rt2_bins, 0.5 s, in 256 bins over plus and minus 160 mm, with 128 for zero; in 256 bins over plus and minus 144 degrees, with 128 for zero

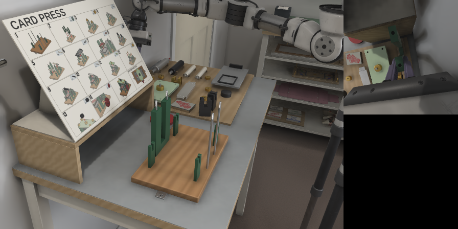R 908 63 128, 0 37 -93, 100 0 0, 16. Base. Camera 357 1095 550, 30 -82 -48, -93 -37 4

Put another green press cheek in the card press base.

0 94 104 176 128 128 128 255 128 128 128
